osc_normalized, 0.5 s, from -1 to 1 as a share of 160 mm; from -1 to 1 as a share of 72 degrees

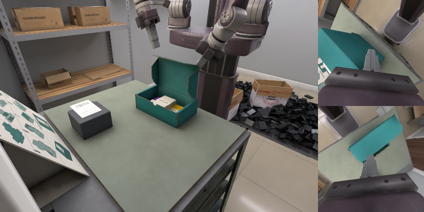R 405 -61 292, -4 35 -94, 42 86 30, 0. L 310 85 205, -6 -50 -86, -40 80 -44, 0. Base. Camera 966 422 449, -66 -55 -51, -64 77 1

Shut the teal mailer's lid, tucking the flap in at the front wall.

[0.040, 0.307, -0.126, 0.079, -0.147, 0.241, 1.00, 0.062, -0.436, 0.004, -0.009, -0.182, -0.248, 1.00, 0.000, 0.000, 0.000]
